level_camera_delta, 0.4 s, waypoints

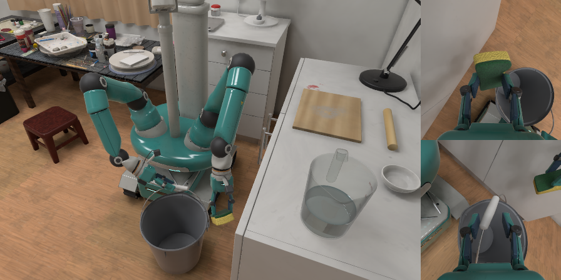R -161 881 787, 81 57 -9, 22 -45 -87, 46. L 43 824 621, 3 92 -40, -98 -5 -17, 46. Camera 1254, 0 63 78, 100 0 0

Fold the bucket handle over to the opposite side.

R511537545465469503500 L500500500500500500499
